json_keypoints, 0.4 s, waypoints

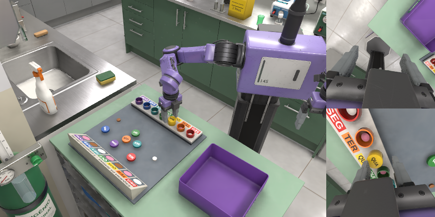R 288 -459 972, 0 0 -100, 71 -70 0, 50. L 486 44 1206, 0 0 -100, 0 -100 0, 94. Base. Camera 1191 -340 1845, -73 -12 -67, -17 98 1
{"right": {"points": [288.6, -458.5, 1091.9, 263.0, -434.1, 972.0, 313.0, -483.0, 971.8]}, "left": {"points": [486.2, 44.4, 1326.0, 486.4, -12.6, 1206.0, 486.4, 101.4, 1206.0]}, "base": [0.0, 0.0, 0.000]}

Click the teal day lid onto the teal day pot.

{"right": {"points": [418.3, -576.2, 1080.6, 393.0, -552.1, 960.7, 442.4, -600.5, 960.5]}, "left": {"points": [486.9, 44.4, 1325.7, 487.0, -12.6, 1205.7, 487.0, 101.4, 1205.7]}, "base": [0.1, 0.0, 0.000]}
